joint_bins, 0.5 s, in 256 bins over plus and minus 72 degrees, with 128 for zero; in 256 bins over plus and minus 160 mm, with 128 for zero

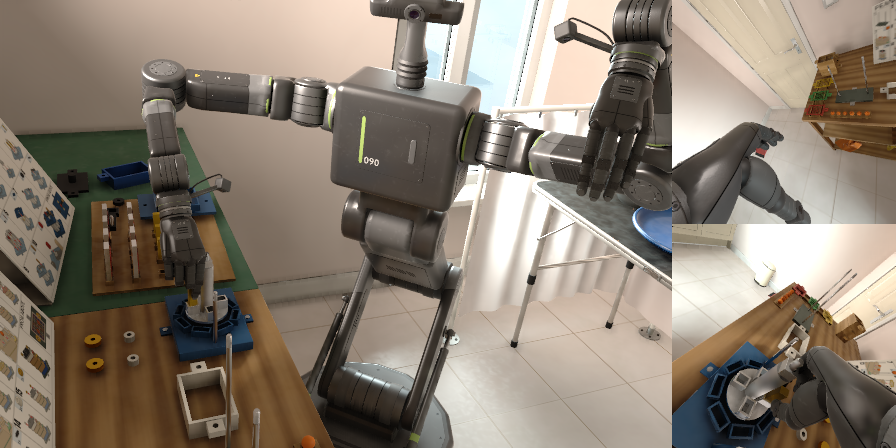R joints 102 64 -113 107 96 -36 -11, 479 -238 97, 3 1 -100, 65 76 3, 9, tips 15 30 124, 15 64 126, 6 44 73, -10 40 65, -22 39 59. L joints 111 62 -48 91 80 -115 24, 420 396 477, 0 0 -100, -100 0 0, 96, tips 15 12 123, 21 -106 124, 4 -106 125, -13 -107 122, -28 -104 102. Torso joints 274. Base. Camera 1345 381 816, -82 -32 -47, -40 91 8

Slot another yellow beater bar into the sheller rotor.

137 141 131 120 148 112 103 36 128 126 128 128 130 127 129 128 129 128 128 128 128 128 128 128 128 128 128 128 128 128 255 128 128 128 128 128 128 128 128 128 128 128 128 128 128 128 127 128 128 128
